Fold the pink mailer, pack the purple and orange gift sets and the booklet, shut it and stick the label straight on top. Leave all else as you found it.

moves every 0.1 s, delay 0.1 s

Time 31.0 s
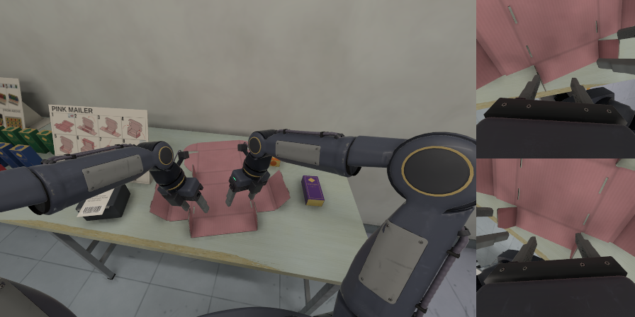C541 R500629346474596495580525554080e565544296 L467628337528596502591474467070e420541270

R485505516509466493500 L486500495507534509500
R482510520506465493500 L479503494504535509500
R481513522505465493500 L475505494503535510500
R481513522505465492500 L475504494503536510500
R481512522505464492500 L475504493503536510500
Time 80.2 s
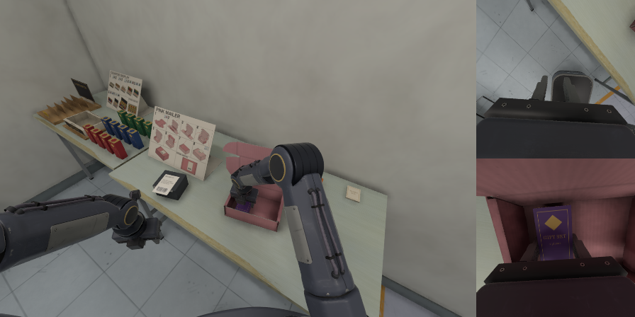C541 R507685383507598520595500468058e530570325 L430651321498598517599500512032e422537256

hold
hold
hold
hold
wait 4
R500480496
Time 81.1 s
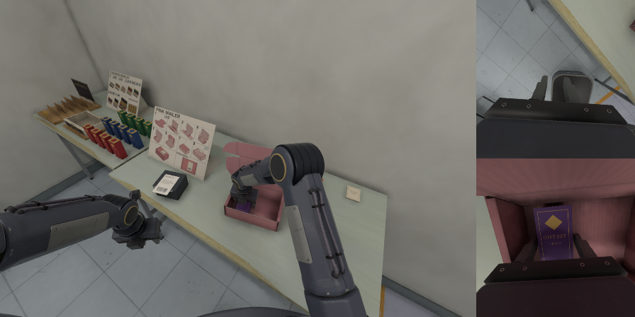C541 R507686383506598520595500468072e530570325 L430651321498598517599500512032e422537257

R499459493
R498443489
R502439484500501500519
R523453477500502500500
R546474471500503499500e536472472
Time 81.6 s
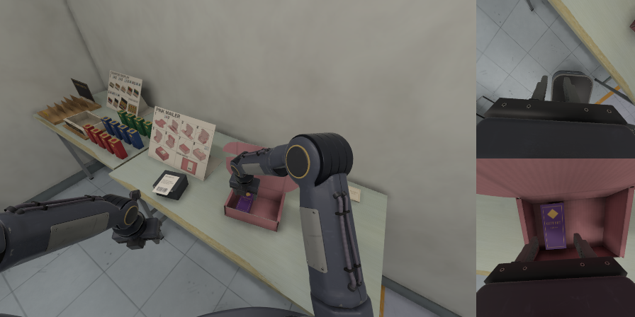C541 R508662377506598520594501467072e535557315 L430651321498598517599500512032e422537257

R561488469499503499500e540478474
R564492469499503500500
R565493469500503500500
R563493469500503500500
R562494470500503500500
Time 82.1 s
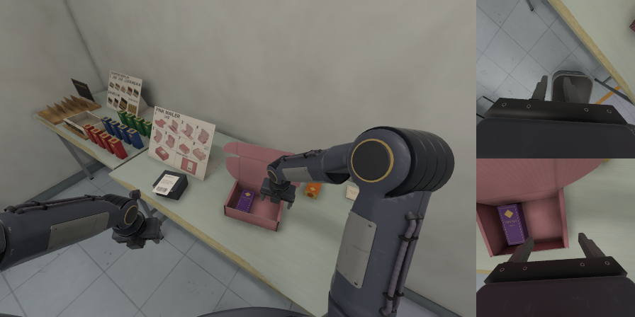C541 R539656362508598520593500462091e555545300 L430651322498598517599500512032e422537257

R565494470499504500500
R563493471499503500500
R563492475500503499500
R562491492500503499500
R559490513500503500500
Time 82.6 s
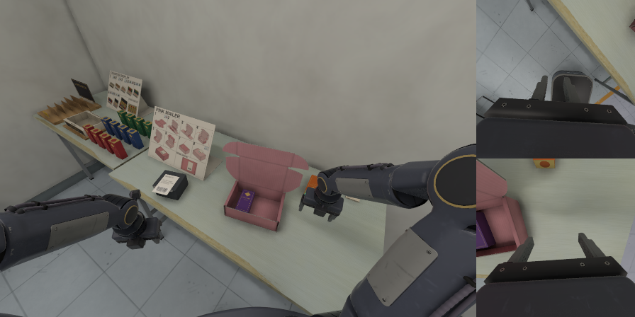C541 R572653348509598519590500457091e571540283 L429650322498598517599500512032e422537257

R549490536500503500500
R538489552500503499500
R529489562500503499500
R524491564500503500500
R520498564500503500500
